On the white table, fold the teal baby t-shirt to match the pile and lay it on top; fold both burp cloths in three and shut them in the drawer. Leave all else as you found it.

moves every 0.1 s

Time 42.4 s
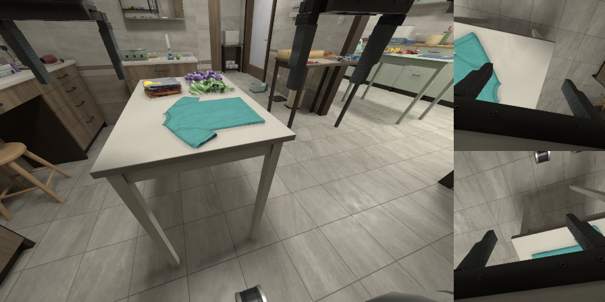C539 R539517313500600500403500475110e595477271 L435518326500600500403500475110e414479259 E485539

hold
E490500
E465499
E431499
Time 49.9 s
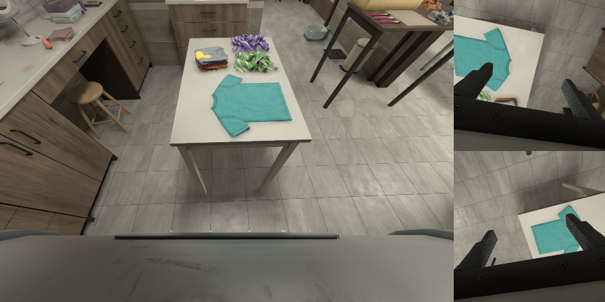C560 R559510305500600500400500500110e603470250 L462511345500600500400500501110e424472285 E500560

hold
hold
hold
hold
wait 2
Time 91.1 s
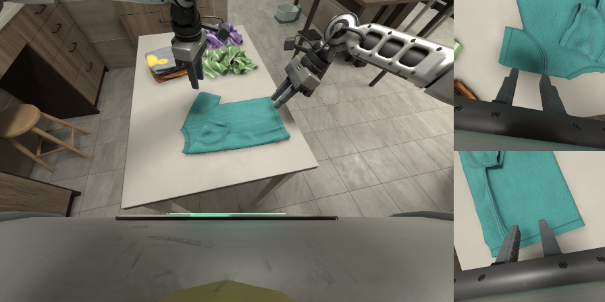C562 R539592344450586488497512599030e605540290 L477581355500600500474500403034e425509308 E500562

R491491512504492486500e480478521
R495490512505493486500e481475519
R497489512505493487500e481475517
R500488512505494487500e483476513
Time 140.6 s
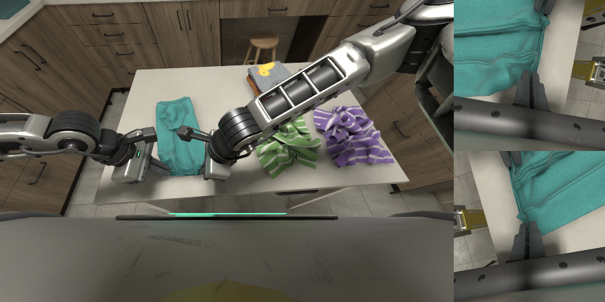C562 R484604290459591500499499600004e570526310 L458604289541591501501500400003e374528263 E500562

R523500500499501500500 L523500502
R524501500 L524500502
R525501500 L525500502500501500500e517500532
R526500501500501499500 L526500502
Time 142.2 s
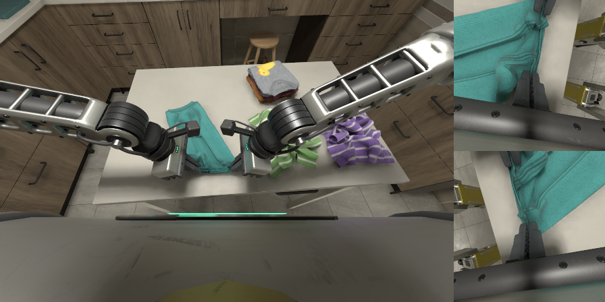C562 R504602291459591498499501600004e591519302 L479602290541591499501498400003e388529287 E500562

R495484509496497500500 L497483501496497499500
R495485509496496500500 L497484502496497499500
R495484509496496499500 L497485502496497500500
R495485509496497499500 L497486502497496500500
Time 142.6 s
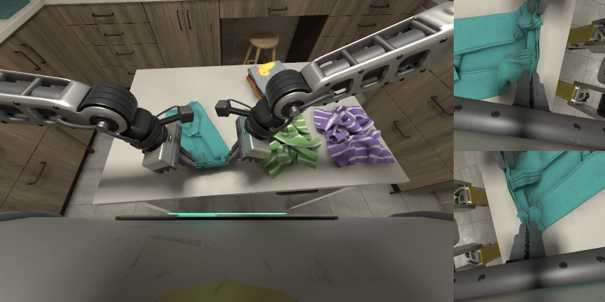C562 R502594295460591490493508599004e590513302 L477593291542591495506492401003e386525284 E500562

R495486510496497500500 L496486502496496500500
R494487510496497500500 L496487503496497500500
R494487511496497500500 L496487504496497500500
R494488511496496500500 L495488504496496500500
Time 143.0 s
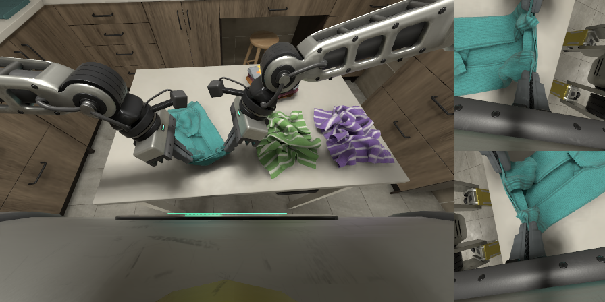C562 R500587300461590482488514598004e588513302 L476587292542590492512486402003e384522282 E500562

R494488511497496500500 L496488504496496499500
R494488512497497500500e492497503 L495489505497497499500e496493494
R493489513498497499500 L494489507498497500500
R493489514498496499500 L494489510498496500500
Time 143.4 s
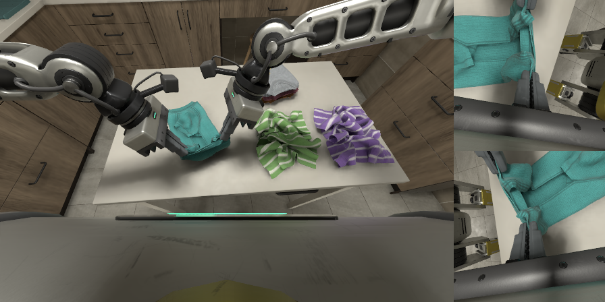C562 R497582305463590476483518597004e585512304 L473582294543590490517481403003e382520279 E500562

R493488515498496500500 L494488512498496500500
R492489516498497500500 L493488514498497500500
R492490516499497499500 L492489515499497499500
R492491516499496499500 L492491516498496499500
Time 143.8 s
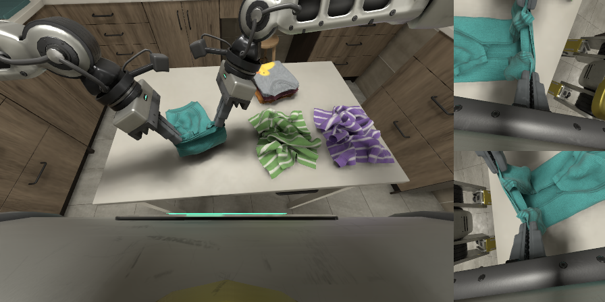C562 R494577312465589472478521595004e580513306 L470577300544589490522479405003e381519277 E500562

R491492516498496500500 L492493517498496500500
R492495516498497500500 L492495517498496500500
R492497516499497500500 L492497516499496500500
R491499516500497500500 L492499516
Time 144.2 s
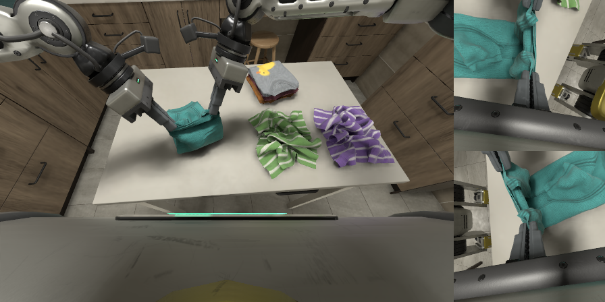C562 R490575320467589468473524593003e573514308 L467575308545589491528476407003e380519276 E500562

R491501516502499500500 L492501516502499501500
R492502517503499501500 L492502516503499501500
R492503517503499501500 L492503516503499501500
R491505517503499501500 L491505517503499501500
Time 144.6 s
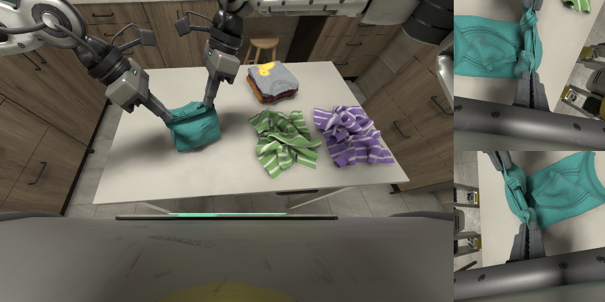C562 R487575326467589469471521593003e567516310 L464575314544589494529479407003e380519277 E500562

R491506517503499501500 L491506517502499501500
R492507517503499501500 L491507517502499501500
R492508517 L491509517503499501500e501500502
R491510517503500501500 L491511517503499501500e501500502
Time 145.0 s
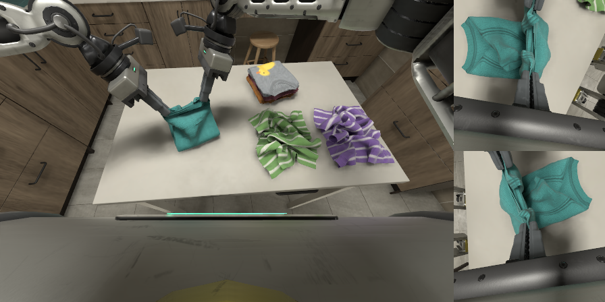C562 R482579335466590473469517594003e561519311 L459579323543590498531483406003e381520277 E500562

R491511516503499501500 L492511517503499501500e502501503
R495507510 L495506510
L498501503
hold
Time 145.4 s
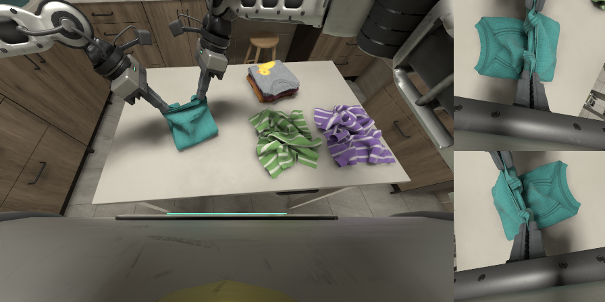C562 R480581339465590475468514594003e557521311 L457581327542591501531486406003e382520278 E500562

L500500500
hold
hold
R496508508502501500500 L496508508501500500500
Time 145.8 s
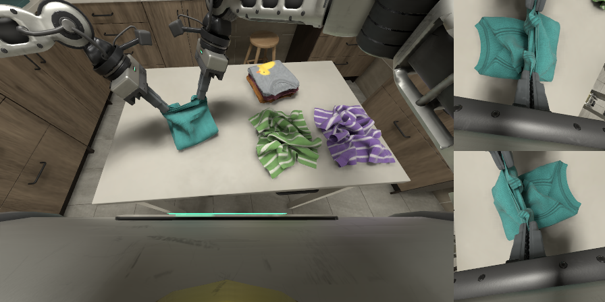C562 R480581339465590475468514594003e557521311 L457581328542591501531486406003e382520278 E500562

R492516516503501501500 L492516516502501501500
R490519518503501501500 L490519518503501501500
R491517517503502501500 L491517517503501501500
R492516515503502501500 L492515514503501501500
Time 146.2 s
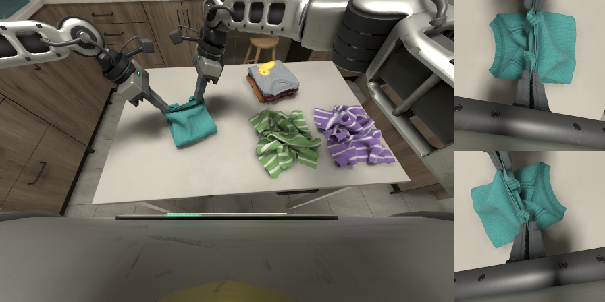C562 R476588346464591479470510595003e550526311 L453588335542591503530490405003e383522281 E500562

R494516513503501501500 L493515513503502501500
R494515511503501501500 L494516512504502501500
R495516510503502501500 L495516510504501501500
R496515510504502501500 L495515509503501501500
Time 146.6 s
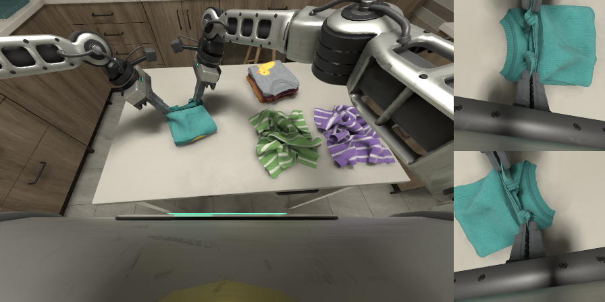C562 R473596352462591485473505596003e545531310 L450596340540591507527496404003e384525282 E500562

R496514509504501501500 L495514508503501501500
R497511507503501500500 L497511506503501501500
R497509504503502500500 L498508504503502501500
R499505502 L499505503
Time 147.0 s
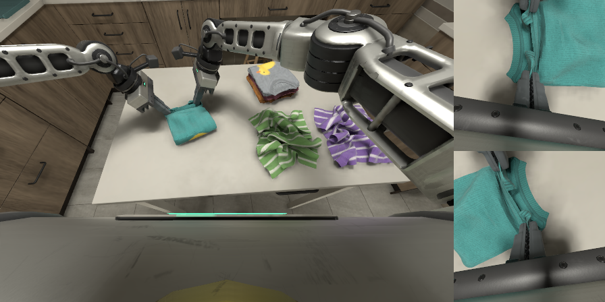C562 R472600354461591489474501597003e542534310 L449600343539591510525500403003e385527283 E500562

R500502501501500501510 L499502501500500500510
R500501501500500500506 L499501500500500500507
R499500502500500500504 L499500501500500500512
R498500502 L499500502
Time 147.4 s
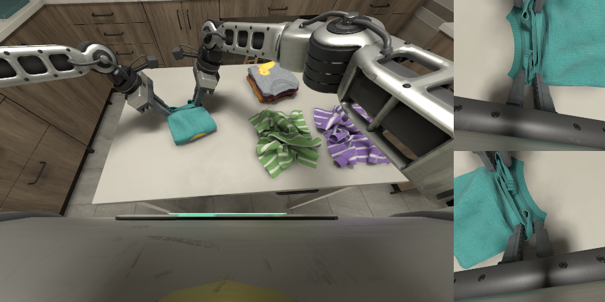C562 R472601355461591490475500597018e542534310 L449601343540591510525500403014e385528284 E500562

R499500502500500500508 L499500504500500500512
R499500503 L499500503
L499500502
R499500501
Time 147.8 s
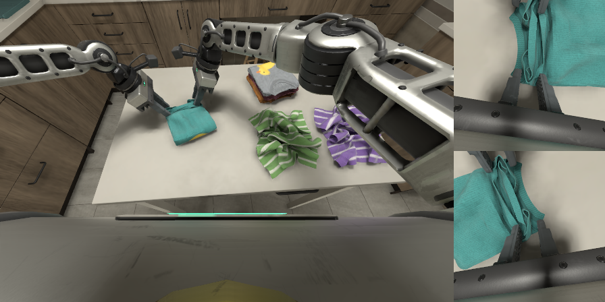C562 R471601356461591490475500597026e540535309 L448601344540591510525500403026e386528284 E500562

R500500501500500500504 L500499500500500500504
R499498500 L500497500500499500500
R499495500500499500504 L500495501500499500504
R500489500 L500490501500499500500
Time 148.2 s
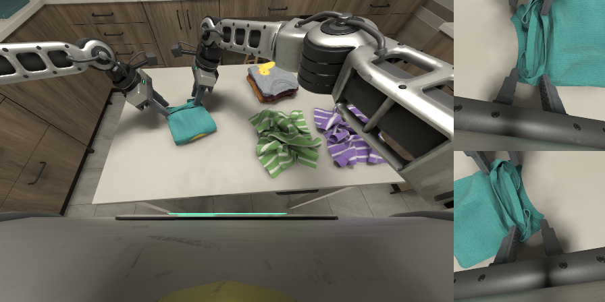C562 R471599356461591490474500597034e540534309 L448599345539591510526500403034e385527284 E500562

R500485501500499500504 L499485501500499500504
R500480502500498500500 L499480501500499500500
R499476502500498500504 L500476501500499500504e499488497
R499472501 L499472502500498500500
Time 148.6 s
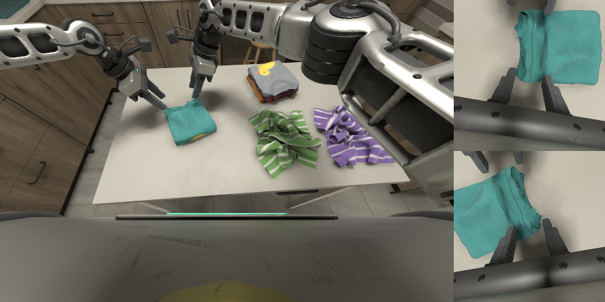C562 R471590357461591489472500596042e540530310 L448590345539591511528500404042e385524283 E500562

R499472501 L499472502
R500482501 L499483500
R500494501 L500494500
hold
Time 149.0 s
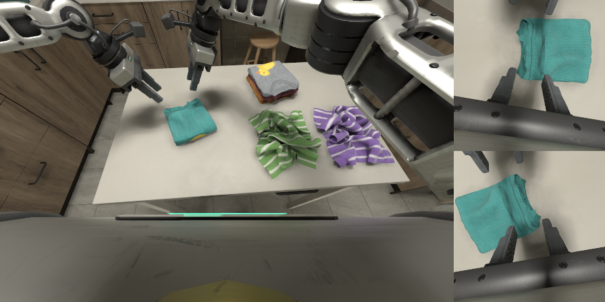C562 R471584357461591489472500596042e540526310 L448584345539591512529500404042e384522282 E500562

hold
L500501500
R500506500e498503500 L500506500e501505501
R500514500e498511500 L500514500e501511500
R500520500e499519500 L500520500e501517500
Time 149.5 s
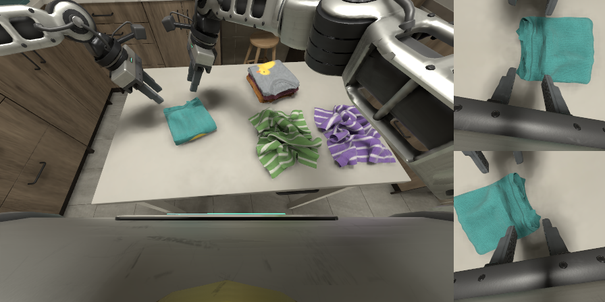C562 R471585357461591489472500596042e540526310 L448585345539591512529500404042e384522282 E500562

R500520500e500521500 L500520500e500522500
R500516500e500517500 L500516500e500518499
R500509500e500510500 L500509500e500511500
hold
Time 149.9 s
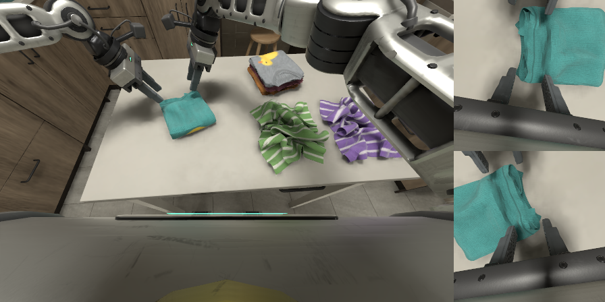C562 R471584357461591489472500596042e540526310 L448584345539591511529500404042e384521282 E500562

hold
hold
hold
R498502499500500499500 L501502502500497502500
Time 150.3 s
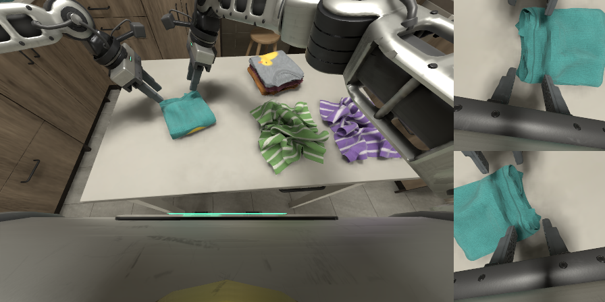C562 R471584357461591489472500596042e540526310 L448584345539591512529500404042e384522282 E500562

R496504498500500497503 L503503503499494503503
R496505498501500496500 L503504503499493503500
R497506499501501497500 L502506502499494503500
R498508500 L501508501499496502500
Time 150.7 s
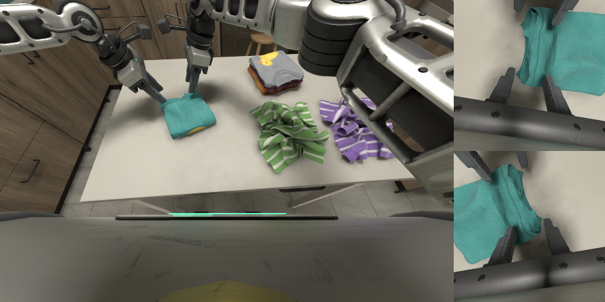C562 R469586357465593490472500596045e536526309 L449586347534593514537500407045e386521284 E500562

R499510500 L500510500
R500512500 L500513500
R501514500 L500514500
R500515500 L500514500
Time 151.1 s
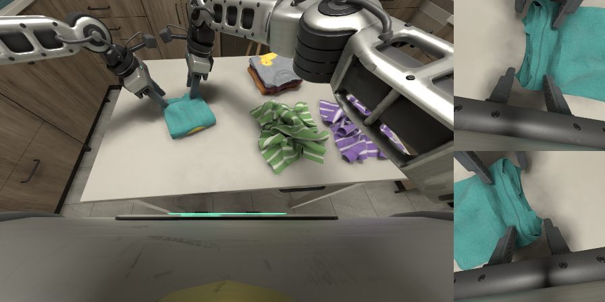C562 R469590357465593490473500596045e535529309 L449591347533593514539500408045e386523285 E500562

R500513500 L500513500
R500510500 L500511500
R500508500 L500507500
L500507500
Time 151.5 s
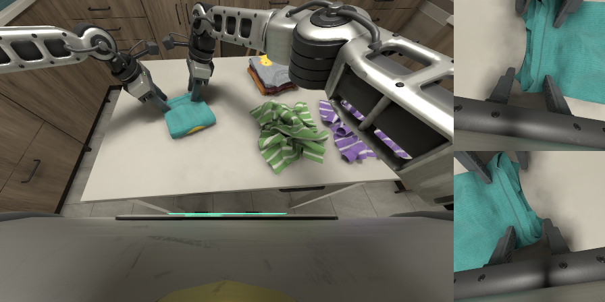C562 R469595357465593490473500596045e534531309 L449595347533593514539500408045e386524286 E500562

R500507500500500499494 L500507500500500501494
hold
L499507500
hold
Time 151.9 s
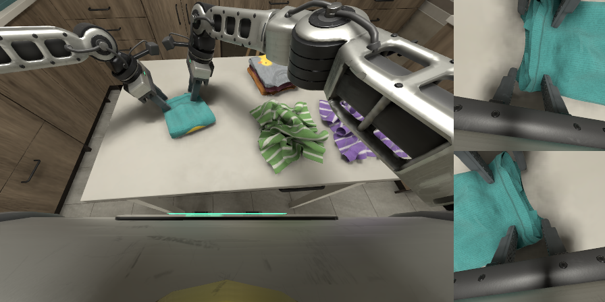C562 R469595357465593489473501596039e534531309 L449595347533593514539500408039e387524286 E500562

R500507501501500500493 L499507500500500500494
R500507500 L500507499
R500507500501500500495 L500507499500500501493
R500507499 L500507498
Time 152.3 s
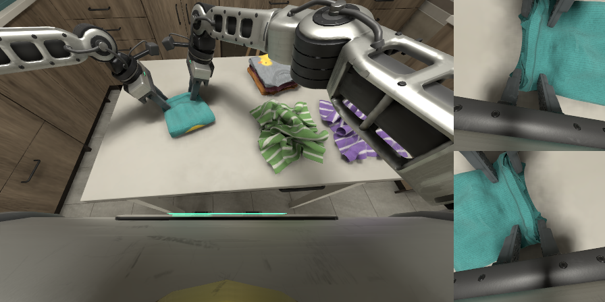C562 R469595356465593489473501596028e535531309 L449595347534593514539500408027e386524286 E500562

R501507498501500500494 L500507497500500501495
R501507497 L500507496
R501507497500500499494 L501507496500500501494
R501507495 L501507495
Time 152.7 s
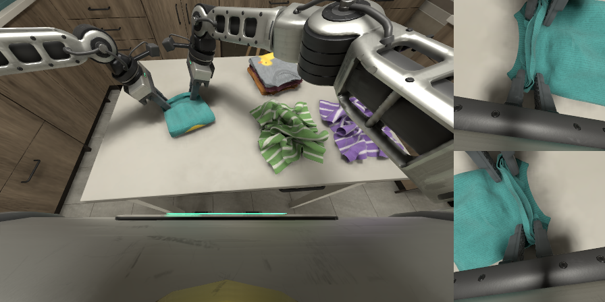C562 R470594355465593490473500596016e538530310 L450594345533593515539501408015e386524285 E500562

R501507496500499500495 L501507495499500500495
R502507495500499500500 L501507494
R501507496500500499497 L501507495499500500497
R501507496 L501507495
